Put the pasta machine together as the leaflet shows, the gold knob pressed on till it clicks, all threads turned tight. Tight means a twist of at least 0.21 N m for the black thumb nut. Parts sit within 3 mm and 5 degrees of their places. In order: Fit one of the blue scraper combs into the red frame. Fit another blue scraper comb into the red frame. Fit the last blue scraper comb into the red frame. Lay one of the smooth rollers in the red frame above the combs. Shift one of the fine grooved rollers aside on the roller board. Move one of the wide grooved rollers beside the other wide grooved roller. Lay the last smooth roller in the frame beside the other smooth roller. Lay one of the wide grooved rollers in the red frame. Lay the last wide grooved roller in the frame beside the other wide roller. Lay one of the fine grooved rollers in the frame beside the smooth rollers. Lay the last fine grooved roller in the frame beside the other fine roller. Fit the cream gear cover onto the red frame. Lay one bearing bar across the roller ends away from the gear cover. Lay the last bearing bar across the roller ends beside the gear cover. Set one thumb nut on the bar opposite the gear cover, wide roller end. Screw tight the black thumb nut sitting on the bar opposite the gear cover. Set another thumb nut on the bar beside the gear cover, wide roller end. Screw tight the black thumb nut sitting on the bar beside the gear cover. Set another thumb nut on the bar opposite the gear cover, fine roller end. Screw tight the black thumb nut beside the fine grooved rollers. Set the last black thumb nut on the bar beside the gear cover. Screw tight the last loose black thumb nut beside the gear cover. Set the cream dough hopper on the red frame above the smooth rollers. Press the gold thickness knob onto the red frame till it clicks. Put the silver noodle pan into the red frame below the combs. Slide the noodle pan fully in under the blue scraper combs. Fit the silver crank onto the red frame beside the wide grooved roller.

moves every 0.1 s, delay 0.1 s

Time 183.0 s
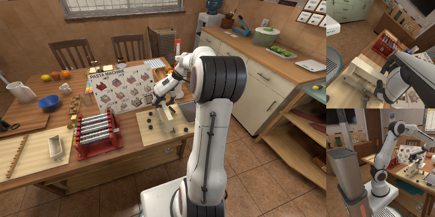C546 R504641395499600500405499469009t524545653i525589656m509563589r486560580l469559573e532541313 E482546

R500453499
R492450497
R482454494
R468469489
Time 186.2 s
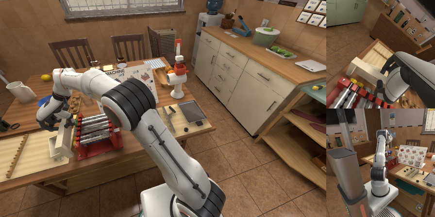C546 R375646354501600500406501466010t524545653i525589656m509564589r486560580l469559572e484555309 E482546

R502503500
R501498500
hold
hold
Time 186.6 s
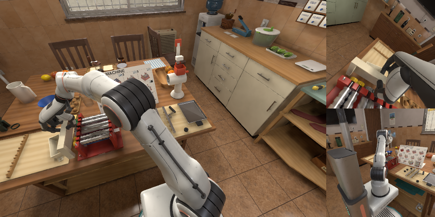C546 R375647354500600501406500466010t524545653i525589656m509564589r486560580l469559572e484555309 E482546

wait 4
R502498500
hold
hold
hold
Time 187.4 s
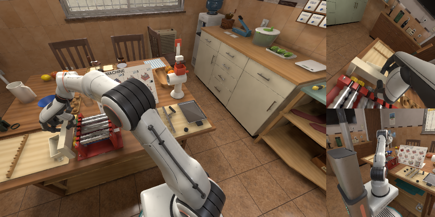C546 R375647354500600501406500466010t524545653i525589656m509564589r486560580l469559572e484555309 E482546

R507499502
R512501505499500501500t502510497r499501499
R515502507
R515502506499500501500
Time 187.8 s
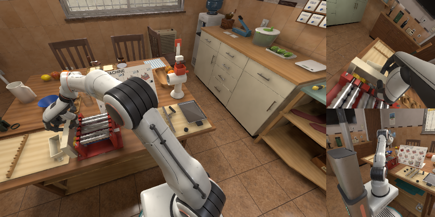C546 R379648356499600500406499466010t525545654i525589656m509564589r485561579l469560572e486554309 E482546

R512503505499501501500
R508504503
R505502501
hold
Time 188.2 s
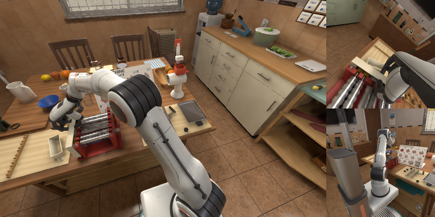C546 R382650358498600499406498467010t525545654i525589656m509564589r485561579l469560572e487553310 E482546

hold
hold
R501499499
R501500499
R501501499
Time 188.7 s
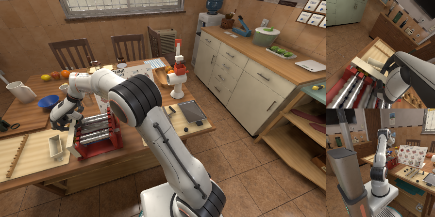C546 R382650358498600499406498467010t525545654i525589656m509564589r485561579l469560572e487553310 E482546

R501502499
R501502500
R501502500
R501502500
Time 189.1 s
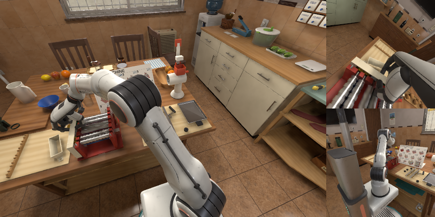C546 R382652358498600499406498467010t525545654i525589656m509564589r485561579l469560572e487553310 E482546

R501503499
R501498499
hold
hold
hold
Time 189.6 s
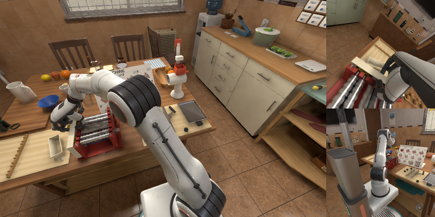C546 R382651358498600499406498467010t525545654i525589656m509564589r485561579l469560572e487553310 E482546

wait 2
Rt501506498i501493498
Rt500501500i500499500
Rt500499500i500501500
R502499500t500498500i500501499
Rt500498500i500501499
Rt500498500
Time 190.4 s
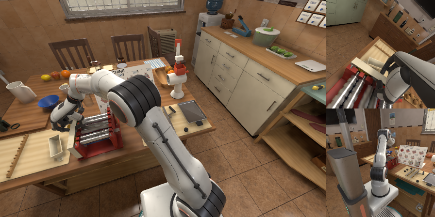C546 R382651358498600499406498467012t525544654i525590656m509564589r485561579l469560572e487553310 E482546

hold
hold
R501495499t500499500
R501486499
R501478500t500499500m500499505r501499502l500499502
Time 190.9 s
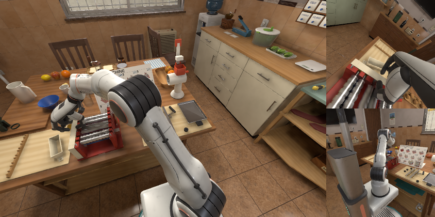C546 R382649358498600499406498467014t525542654i525591656m509564589r485561579l469560572e488553310 E482546

R501476500t500499501m500498510r501497509l500497507
R501480500m500497511r501499507l500498505
R501489499i500501501m500500509r500499504l501498507
Rm500500506r499500503l502499505
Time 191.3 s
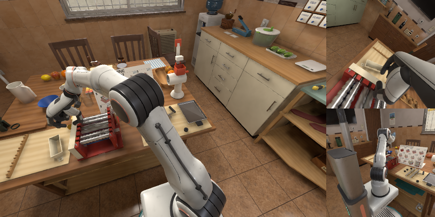C546 R382641358498600499406498467014t525541655i525592656m509561601r486559587l469557579e489551309 E482546

Rl501499505
Rr500500503
Rt500499500i499501501m500500501
Rt500493509i499510511m499501512
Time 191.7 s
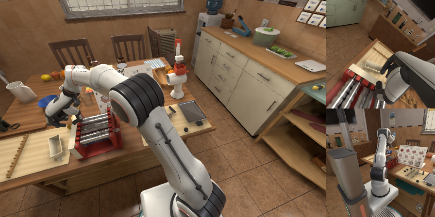C546 R382641358498600499406498467015t525541655i525593657m509561605r486558590l469556584e489551309 E482546

Rt499477520i501530521m498508538r500499501
Rt500458521i506545518m496543564r500499502l501500501
Rt500457512i506537508m501574557r500499502
Rt498469501i504519500m502568531r500500502
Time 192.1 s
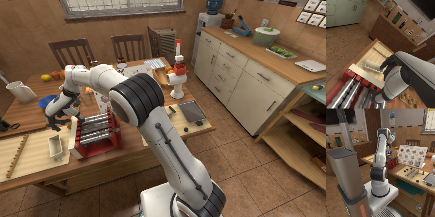C546 R382642358498600499406498467099t524500678i529639679m507602672r486557592l470556584e489551309 E482546

Ri505509498m502539506r500500502
Rt498493498m501521500
Rt499497499
Rm500507500
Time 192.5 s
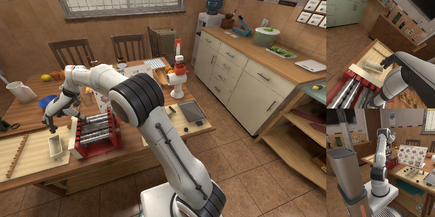C546 R382642358498600499406498467136t522485675i534648677m509648678r486557594l470556585e489551309 E482546

hold
R502499500t499506502i500495501m500499500
R511499502t500512502i500489501m500493500
R522499506t500512501i500486501m500488500
R536498511t500511500i500488500m500489500
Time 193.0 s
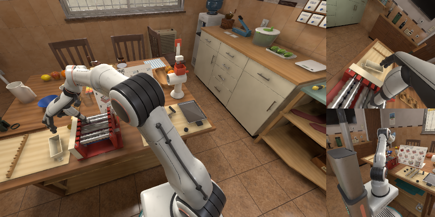C546 R385642359498600499406498467129t521492677i534639678m509645678r486557594l470556585e491550309 E482546

R546499513t500506500i500489500m500488500
R551499515i500489500m500488500
R553499515i500489500m500488500
R552499515t500501498i500489500m500488500
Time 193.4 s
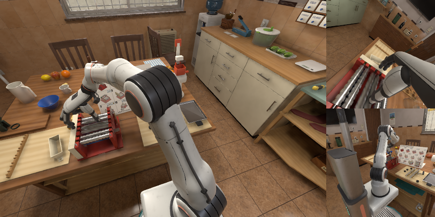C546 R408642366497600499406497467103t522500677i534622678m509627678r486557594l470556585e502544307 E482546

R553499515t500508499i500489500m500488500
R553500516499501498500t500510500i500488500m500488500
R552500515t500511500i500488500m500488500
R553500515t500512500i500488500m500488500
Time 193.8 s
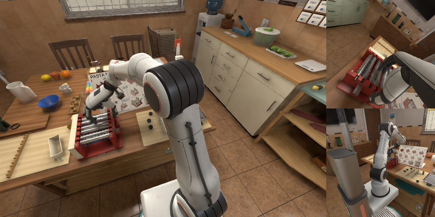C546 R430642373497600499405497468078t522510677i534607678m509611678r486557594l470556585e511540306 E482546

R553500515t500511500i500487500m500488500
R552502516t500511500i500487500m500488500
R552506516t500511500i500487500m500487500
R552510515500500498500t500511500i500494500m500487500
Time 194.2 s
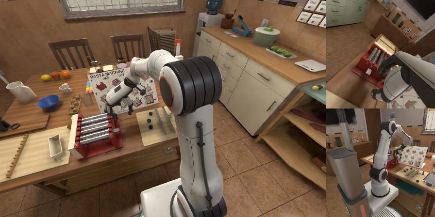C546 R453643380497600499405497468047t522525677i534591678m509595678r486557594l470556585e518539307 E482546

R551514515t500512500i500495500m500494500
R550516515t500512500m500496500
R550517514499500498500t500513500
R550517514t500502499i500499499m500498499
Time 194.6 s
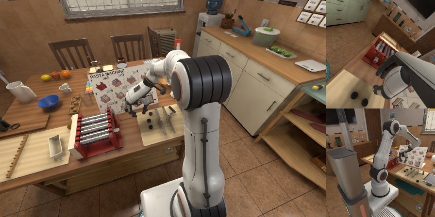C546 R475650386497600499405497469026t522540677i534586678m509587678r486557594l470556585e524541311 E482546

R550517515t500506498i499497498m500496498r500500498l500500499
R547518514500500498500t499504500i500501500m500499500r499500500l500499500
R543519512t500503501l501500500
R529520508t500502501r500500501l500500501
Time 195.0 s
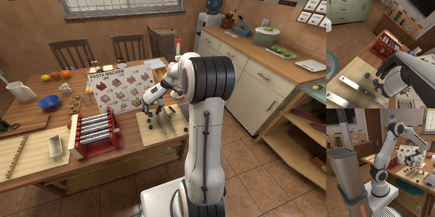C546 R493657392498600499405498469019t521544676i534585678m509585678r486557593l470555584e529544318 E482546

R511521503t500504499i500498499m500499499r501500500l500500499
R501515500t500502500i499500500m500501500l501500500
Ri500501500m500501500l501500500
Ri500501501r499500500
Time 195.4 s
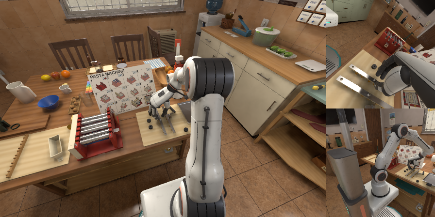C546 R498664393499600498405498469017t521547676i533585678m509586678r486557594l470555584e530546321 E482546

hold
hold
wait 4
R500500499
hold
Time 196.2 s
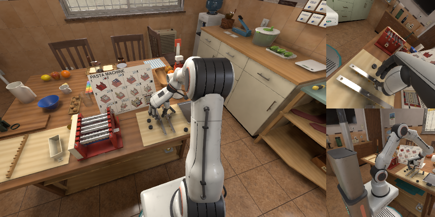C546 R498664393499600499405499469019t521546677i533586678m509586678r486557594l470555585e530546321 E482546

hold
hold
R501504497
R501510495500501499500
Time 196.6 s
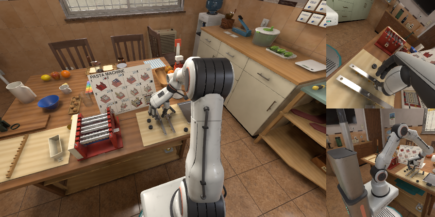C546 R498666393499600499405499469019t521546677i533586678m509586678r486557594l470555585e530546321 E482546

R501512495
R500511497
R501510499
R501510499
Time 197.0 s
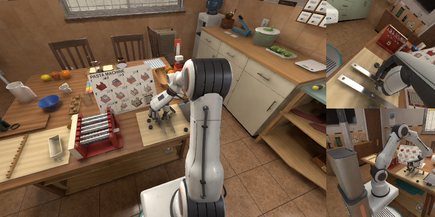C546 R498671392500600498405500469019t521546677i533586678m509586678r486557594l470555585e530547323 E482546

hold
R500501499
hold
Rt500506500i500494500m500495500
hold
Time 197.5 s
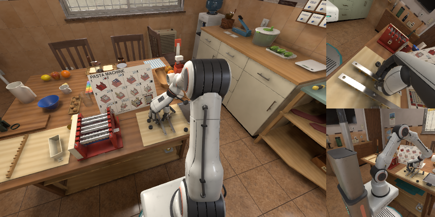C546 R498672392500600499405500469018t521547677i534586678m509586678r486557594l470555585e530548324 E482546

Rt500506500i500493500m500495500
Rt500505498i499496498m500499499
Rt501513495i499493497m500496497r500501497l500501497
Rt502520493i498491496m499493496r500500496l501500496
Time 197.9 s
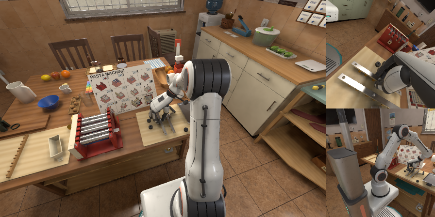C546 R498672392500600499405500469012t521549677i534582678m509583678r486557593l470556584e530548324 E482546

Rt503521493i498490496m499491496r500500496l501501496
Rr500500496l501501496
Rr500501496
Rr500501496l500501497
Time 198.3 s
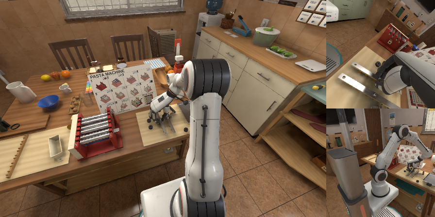C546 R498672392500600499405500469011t521551676i534582678m509583677r486557587l470557579e530548324 E482546

Rr500501496l500501497
R500493499
R500484499r500501496l500501497
R498476499
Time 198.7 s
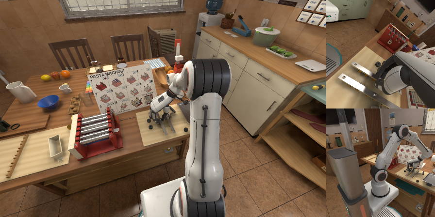C546 R498669392500600499405500469011t521551676i534582678m509583677r486558583l469558575e530547322 E482546

R494472498r500501497l500501497
R485468496
R474465493r499502498
R468462491
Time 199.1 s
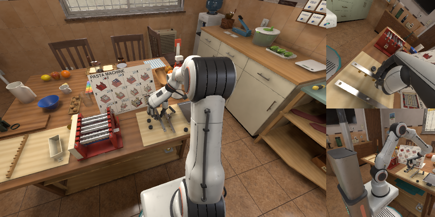C546 R493658391500600499405500469011t521551676i534582678m509583677r486559580l469559573e528542315 E482546

R466461490
R467462491
R467463491500499501500
R465466490
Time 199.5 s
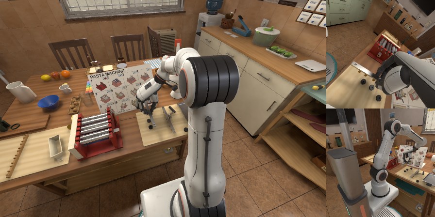C546 R478641387501600499405500469011t521551676i534582678m509583677r485560580l469559572e524539307 E482546

R460472488
R456484487
R453493487
R451500486
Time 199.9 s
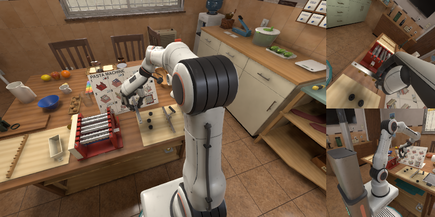C546 R460632382501600499405501468011t521551676i534582678m509583677r485560580l469559572e519538304 E482546

R452504486
R452505486
R453505487501500502500
R459504488
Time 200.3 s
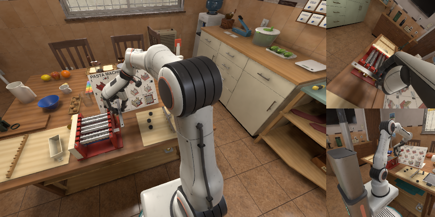C546 R435634376501600499405501468011t521551676i534582678m509583677r485560580l469559572e513540305 E482546

R471503491
R483501495
R494499498
hold
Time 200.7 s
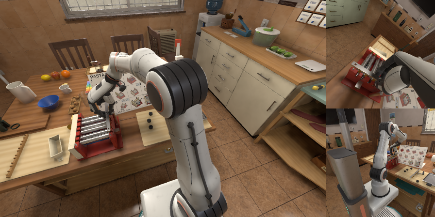C546 R426635373501600499405501468011t521551676i534582678m509583677r485560580l469559572e509541306 E482546

hold
hold
R502499499500500501500
hold
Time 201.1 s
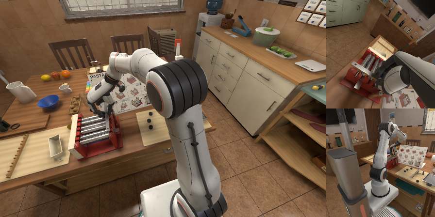C546 R426635373500600500405500468011t521551676i534582678m509583677r485560580l469559572e510541306 E482546

hold
R501498500
hold
hold
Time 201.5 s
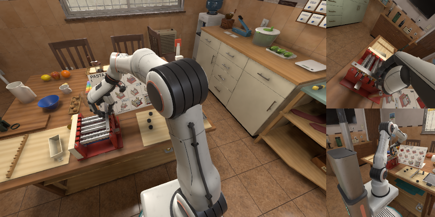C546 R426635374499600499405499468011t521551676i534582678m509583677r485560580l469559572e510541306 E482546

R501499499
hold
R502499499
hold
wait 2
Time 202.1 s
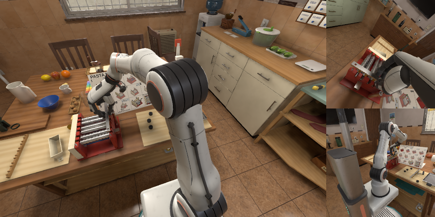C546 R426635373499600499405499468011t521551676i534582678m509583677r485560580l469559572e510541306 E482546

R500505498501501498500
R499512497502501496500
R500515498
R501514499500500499500
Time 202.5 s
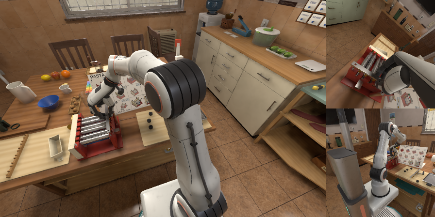C546 R426641373504600501405504469011t521551676i534582678m509583677r485560580l469559572e508541306 E482546

R501508499
R501501499
hold
hold
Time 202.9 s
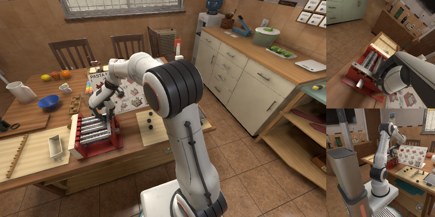C546 R426643373504600501405504469011t521551676i534582678m509583677r485560580l469559572e508542307 E482546

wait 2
R501499499
R501501499
R501503499
R501503499
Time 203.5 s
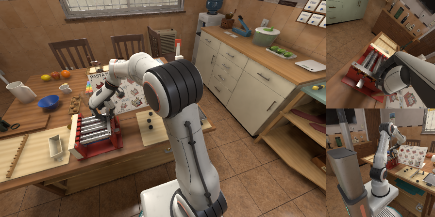C546 R426644373504600501405504469011t521551676i534582678m509583677r485560580l469559572e508542307 E482546

R501503499
R501503499
R501503499
R501502499
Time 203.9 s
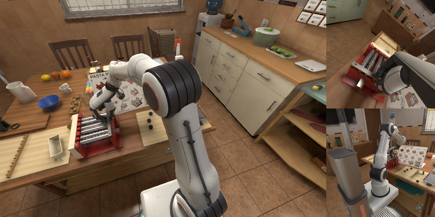C546 R426646373504600501405504469011t521551676i534582678m509583677r485560580l469559572e507542308 E482546

R502502499
R502503499
R501503500501500500500
R501503500
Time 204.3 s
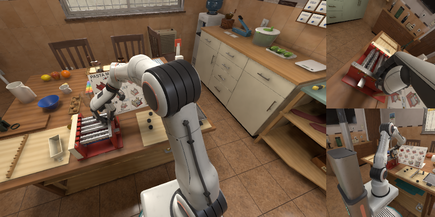C546 R426648373504600501405504469011t521551676i534582678m509583677r485560580l469559572e507542308 E482546

R501501499
hold
R501499499
hold
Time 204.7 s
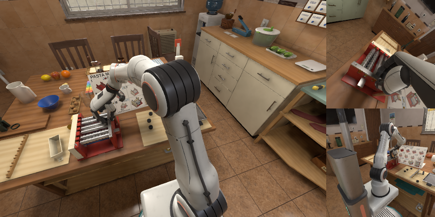C546 R426648373504600501405504469011t521550676i534582678m509583677r485560580l469559572e507542308 E482546

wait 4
Rt502510497i499495498m500495498
Rt501500500i500499500m500499500
Rt500499500i500501500m500501500
Rt500499500i500502500m500502500
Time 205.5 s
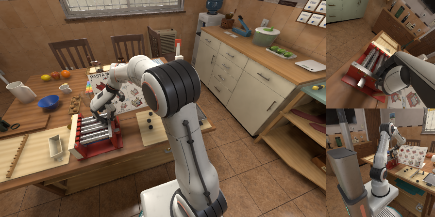C546 R426648373504600501405504469014t521548677i534583678m509583678r485560580l469559572e507542308 E482546

Rt500499500i500502500m500503500
Rm500502500
Ri500501500m500501500
Rm500499500
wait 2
Rr501500500l499500500
R502497500
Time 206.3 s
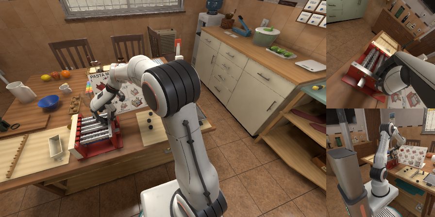C546 R426648373504600501405504469017t521547677i534585678m509585678r486560579l468559572e507542308 E482546

R503489500
R507483501r500500501l501500501
R521487505r499500501
R536495509499500500500i500501500l501499501
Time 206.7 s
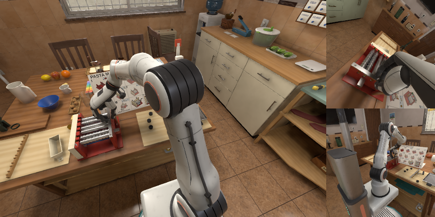C546 R429643374503600502405504469020t521547677i534585678m509592680r486560580l468559573e510541306 E482546

R548501512499500500500r499499502l501499502
R555505514m499478493
R560508514
R563509515500500496500m500437485
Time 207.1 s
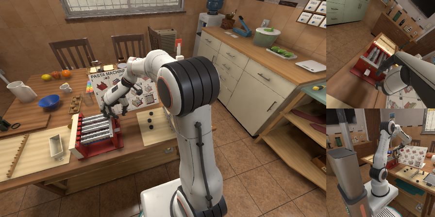C546 R448643379499600500405499469051t521547677i534586678m507652683r485559582l469558575e518539306 E482546

R564506516500500496500m501412483
R566505516m500401483
R552505512499500497500m499494498r500499503l501498503
R549503512m500517510r500500505l501498504
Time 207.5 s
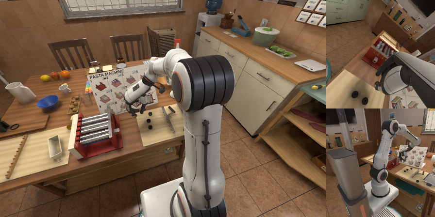C546 R472645385500600500405500469007t521547677i534586678m508565666r485559583l469558576e523539308 E482546

R551503513499500498500m500520511r500499506
R552503513m500511505r500500505l501500502
R550503512499500499500l501500502
R550504512r500500503l501500502
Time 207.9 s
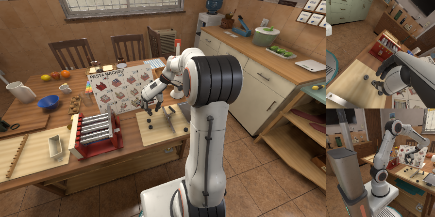C546 R496646391499600499405499469017t521547677i534586678m509586678r486558590l470556580e529540311 E482546

R549507512r500500503l500500502
R545513511499500499500l500500502
R529525506r500499502l500500503
R511535502
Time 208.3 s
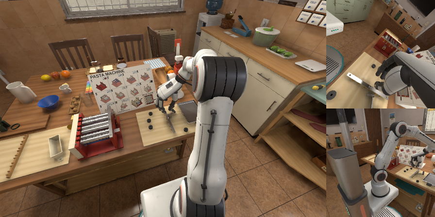C546 R512655395499600498405499469018t521547677i534586678m509586678r486558593l469556583e534544318 E482546

R502534499r500499501
R500524499l501499501
R500512499
hold
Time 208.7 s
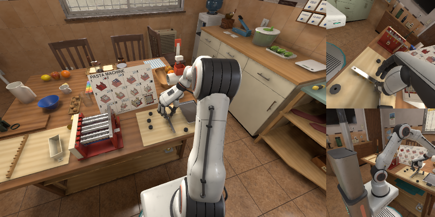C546 R512664395500600498405499469018t521547677i534586678m509586678r486557594l470555585e535547322 E482546

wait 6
R500499499
hold
hold
R499505500
